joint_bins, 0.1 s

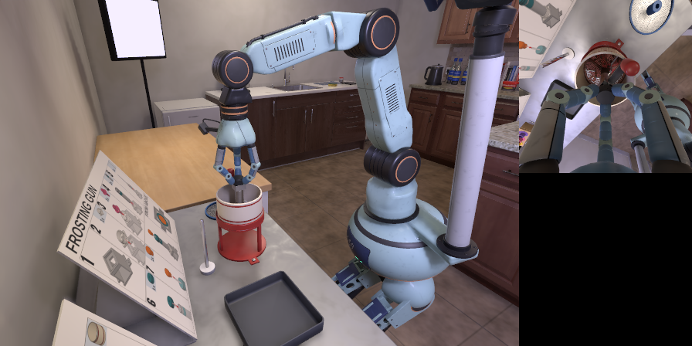R joints -10 5 91 -2 73 166, 437 72 209, 0 -1 -100, -91 -41 1, 22, tips 0 -19 146, 17 9 146, -16 10 146. Torso joints 190. Base. Camera 492 681 498, -16 -89 -42, -98 18 -2

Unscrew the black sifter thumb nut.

128 128 128 128 127 88 13 128 128 128 128 128 128 128 128 128 128 128 128 128
